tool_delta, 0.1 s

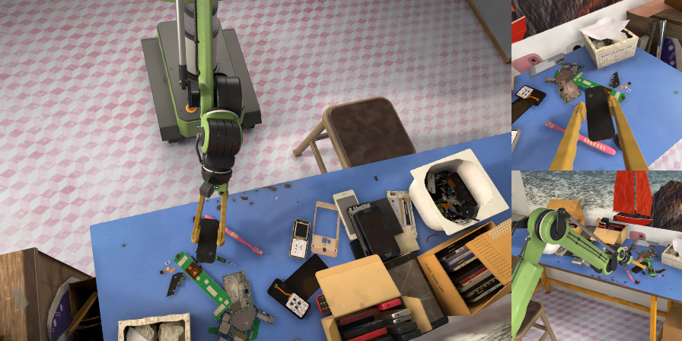R 6 908 207, -6 71 -70, -100 0 8, 44. Camera 983, 12 91 39, 99 -13 0

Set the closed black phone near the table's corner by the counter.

R502553503499500501495
